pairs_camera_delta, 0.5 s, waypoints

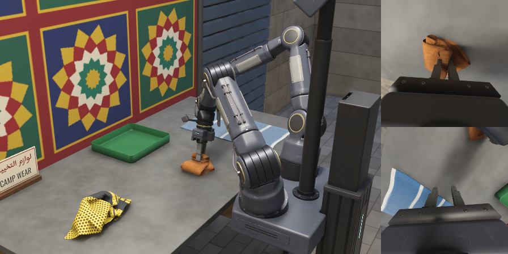R 145 -16 2059, -1 92 39, -99 4 -11, 34. L 39 123 1927, -13 98 16, 47 -8 88, 15. Base. Camera 1714, 1 -92 -39

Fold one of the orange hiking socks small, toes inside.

R: position x=+0 y=+0 z=+0 rotation rx=+0.0 ry=+0.0 rz=+0.0 | L: position x=+11 y=-8 z=+18 rotation rx=+0.3 ry=+0.0 rz=+0.1 grip=+17
